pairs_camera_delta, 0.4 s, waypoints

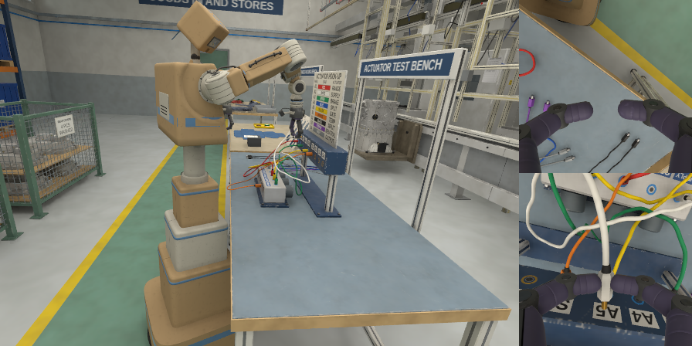R 173 -166 1368, 2 94 34, -29 -32 90, 7, tips 0 -12 129, 0 12 130. L -205 -264 1733, -5 95 32, -71 -26 65, 22, tips 0 19 130, 0 -19 131. Base. Camera 550, 5 -95 -32

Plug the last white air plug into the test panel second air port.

R: position x=-1 y=-1 z=+3 rotation rx=-0.2 ry=+0.0 rz=-0.1 grip=-7 thumb thumb_x=+0 thumb_y=+4 thumb_z=-2 index index_x=+0 index_y=-9 index_z=-6 | L: position x=-1 y=+0 z=+4 rotation rx=-0.2 ry=+0.0 rz=-0.1 thumb thumb_x=+0 thumb_y=+0 thumb_z=+0 index index_x=+0 index_y=-1 index_z=+0 | base forward=+38 left=+90 turn_left=-4.1
